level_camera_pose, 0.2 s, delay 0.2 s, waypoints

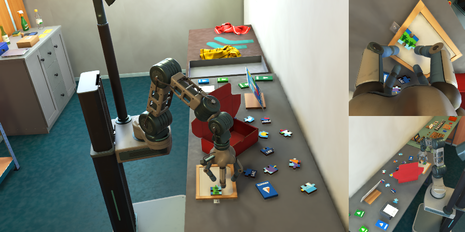R 96 962 1073, 0 100 0, 14 0 99, 58, tips 0 -39 157, 38 0 158, 0 38 158, -38 0 158. Base. Camera 1022, -6 52 85, 99 11 0
R524740518500600500514500599058t500500500i500500500m500500500r500500500 B500500500

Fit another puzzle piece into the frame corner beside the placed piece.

R552743537500600500540500591058m500500499
